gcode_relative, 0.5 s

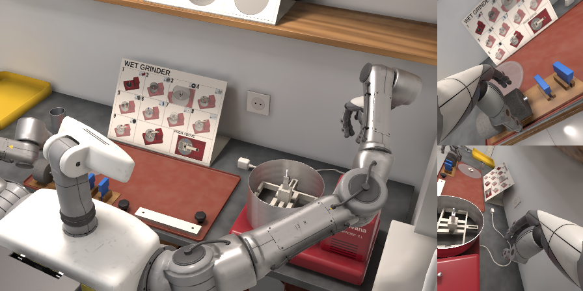R 776 -353 319, 0 0 -100, 53 85 0, 20, tips 16 33 134, 26 69 135, 7 69 135, -11 43 72. L 494 472 87, -2 0 -100, -100 -7 2, 93, tips 10 4 134, 25 -106 136, 7 -106 135, -11 -43 71. Base. Camera -511 -596 1197, 72 37 -59, 46 -89 1

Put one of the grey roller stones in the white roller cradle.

T2 G91 G1 X-0.1 Y-0.2 Z-22.9 A0.0 B0.0 C0.0 S83.1
T2 M100 (thumb) -0.4 -7.1 0.6
T2 M100 (index) -0.1 4.8 0.7
T2 M100 (middle) -0.1 4.5 0.0
